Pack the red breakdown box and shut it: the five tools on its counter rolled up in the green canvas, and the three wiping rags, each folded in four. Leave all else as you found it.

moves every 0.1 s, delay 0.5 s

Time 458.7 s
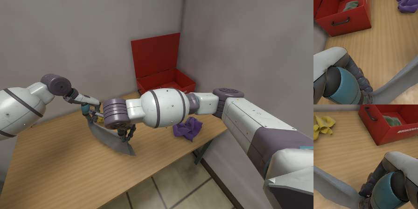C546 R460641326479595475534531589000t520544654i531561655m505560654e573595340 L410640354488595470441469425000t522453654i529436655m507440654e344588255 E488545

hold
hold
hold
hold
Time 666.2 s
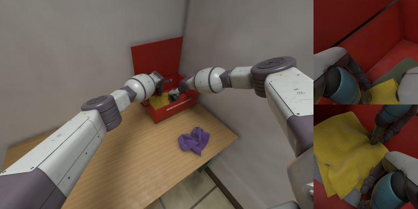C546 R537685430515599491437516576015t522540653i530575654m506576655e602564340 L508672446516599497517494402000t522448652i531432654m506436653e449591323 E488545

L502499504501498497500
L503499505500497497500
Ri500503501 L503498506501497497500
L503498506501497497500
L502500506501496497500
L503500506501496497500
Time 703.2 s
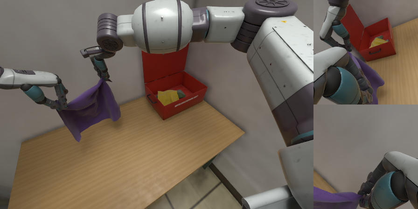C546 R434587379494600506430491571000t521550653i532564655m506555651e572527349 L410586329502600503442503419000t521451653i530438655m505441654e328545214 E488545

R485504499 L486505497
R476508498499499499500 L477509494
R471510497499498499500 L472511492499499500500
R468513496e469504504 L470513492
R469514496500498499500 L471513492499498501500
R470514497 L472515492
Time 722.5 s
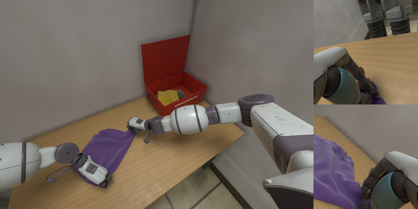C546 R459685365471594517420466549013t521541653i529574655m506575655e601596331 L431685289502600500405502531000t520453653i530437654m507440653e335568244 E488545

Li493515493m500509496
Li495517492
hold
R501501501i500501500
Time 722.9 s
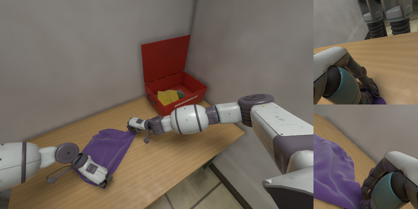C546 R459685365471594517420466549013t521541653i529574655m506575655e601596331 L431685289502600500405502532000t521453653i537440654m507440653e335568244 E488545

R500498501t499494502
R499494501500500499500t499491501i500504500m500503499 Li493515493
R497490500499500498500t500493501
R494488499498499497500t501499500m500503500 Li494516492
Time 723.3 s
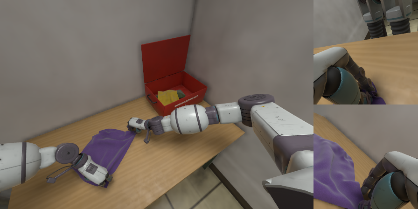C546 R459685365471594517420466549013t521541653i529574655m506575655e601596331 L431685289502600500405502532000t521453653i535440654m507440654e335568244 E488545

R492487498497497495500t501500499i500505500m500505500
R493490497496495493500t501503499i500503500m500503500e478458524 Lt505470488i498518492
R493491497495493492500t501498499i500505500m500505500e473452526
R493494496495492491500t500500499i500501500m500501500 Li502519491
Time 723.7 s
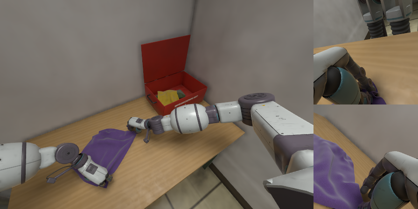C546 R459684365472594517419467549022t520534654i530576655m506576654e601595331 L431685289502600500405501532000t520453653i534439654m507440654e335568244 E488545

R493497494495492491500t500497500i500504500m500504500
R494497495496493492500i500502500m500502500 Lt506468487m500509495
R496498497497495493500t500495500i500505500m500505500
R497499498498496495500t500495500i500505500m500505500 Li496517492
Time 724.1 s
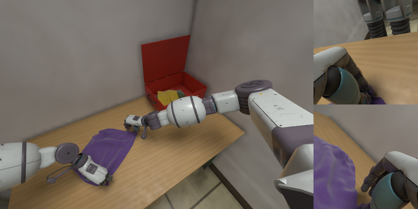C546 R457679364478597513415475546027t521534654i530581655m506581654e596585338 L431685290502600500405502532000t518454653i525437654m506440654e335568244 E488545

hold
hold
hold
hold
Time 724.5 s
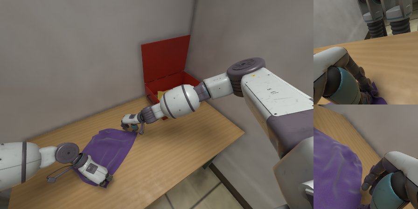C546 R455678362488599505409486539033t521531653i530585655m506585654e585568346 L431685290502600500405501532000t519454653i532439654m505440654e335568244 E488545

R500501500
hold
hold
hold
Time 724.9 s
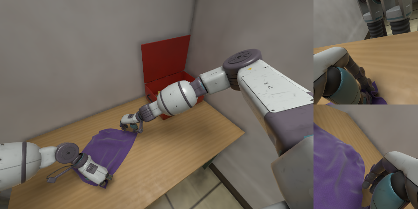C546 R454678361491599504407490536042t521527653i530589655m506589654e579561348 L431685289502600500405501532000t519453653i533440654m504440654e335568244 E488545

R499502498499498499500
R499505496499497497500t500499500i500501500m500501500
R498508494498495495500
R498511494498495494500
R498512496498495495500
R500513497499497497500
R500510498
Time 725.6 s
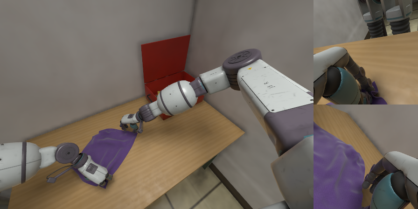C546 R454678361491600503407490536042t521527653i530589655m506589654e578561349 L431685289501600500405501532000t519453653i533440654m504440654e335568244 E488545

R501508499
R500506500
R500507500
R499506500
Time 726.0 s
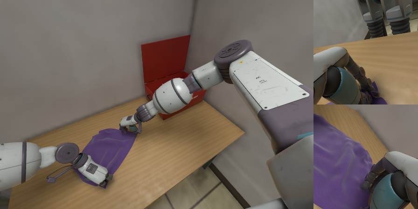C546 R454682359497600501405497530043t521526653i530590655m506590654e569555351 L431685290502600500405501532000t519453653i533440654m504440654e335568244 E488545

R500504500
hold
Rt501500500
hold
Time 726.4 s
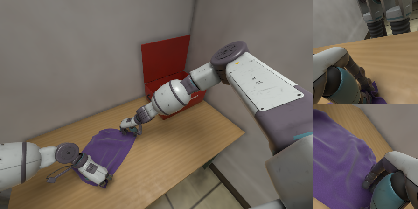C546 R454685358498600500404498528043t521526653i530590655m506590654e567557351 L431685289501600500405501532000t519453653i533440654m504440654e335568244 E488545

hold
R500502500500500500500t501503500i500496500m500497500
Rt500505500i500494500m500495500
hold
Rt500504500i500494500m500495500
Rt501504500i500494500m500495500
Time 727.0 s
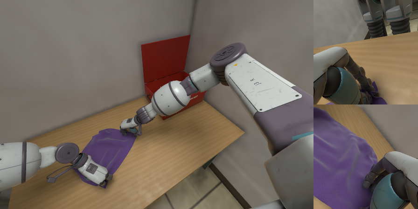C546 R454687358499600500404498528044t521526653i530590655m506590654e567558351 L431685290502600500405501532000t519453653i533440654m504440654e335568244 E488545

Rt501504500i500494500m500495500
Rt501505500i500494500m500495500
Rt500505500i500494500m500495500
Rt500505500i500494500m500495500
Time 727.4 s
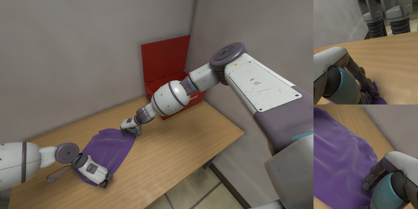C546 R454687358499600500404499528035t521529653i530585655m506586654e567557351 L431685290501600500405501532000t519453653i533440654m504440654e335568244 E488545

Rt500505500i500494500m500495500
Rt500506500i500494500m500495500
Rt501506500i500494500m500495500
Rt501506500i500493500m500495500
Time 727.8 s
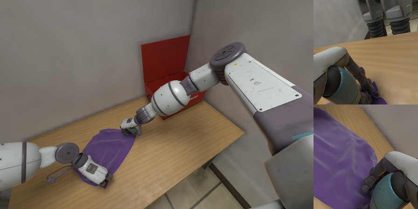C546 R454687358499600500404499528025t521533653i530577655m506579655e567557351 L431685290501600500405501532000t519453653i533440654m504440654e335568244 E488545

Rt500506500i500493499m500495500
Rt500506500i500493499m500495500
Rt500507500m500495500
Rt500508499m500494499
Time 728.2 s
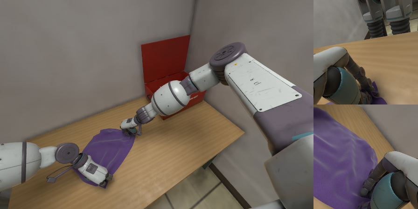C546 R454687358499600500404499528013t521538654i530570655m506573655e567557351 L431685290501600500405501532000t519453653i533440654m504440654e335568244 E488545

Rt500504499m500494499
Rt501515496i500491497m500496498
Rt503526491i499484494m501493496
Rt504535486i498479490m501491494
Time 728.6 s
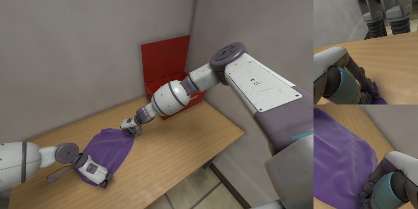C546 R454686358499600500404499528002t521543654i530563655m506567655e567557351 L431685290501600500405501532000t519453653i533440654m504440654e335568244 E488545

hold
hold
hold
hold
hold
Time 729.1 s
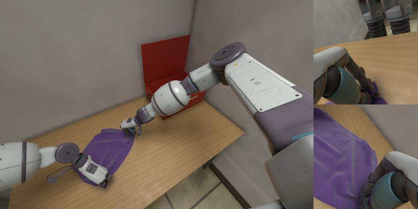C546 R454686358499600500404499528000t522544654i530562655m506563654e567557351 L431685290501600500405501532000t519453653i533440654m504440654e335568244 E488545

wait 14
R498497500 L499497500
R497490501 L499491501
R496481502500501499500 L498482503500500500500e497489497
R496475503 L499475503500499501500
R496473502499501499500e489468501 L499473503
R497473502e489467500 L500473502
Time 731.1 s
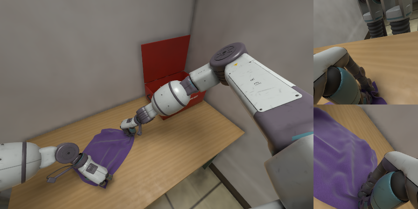C546 R454686358499600501404499528000t523545654i532562655m506562653e567557351 L431685289501600500405501532000t519453653i533440654m504440654e335568244 E488545

R496473503 L500473504500499500500
R498475504 L500474503
R498474505 L501474504500498500500
R499472506 L503473503
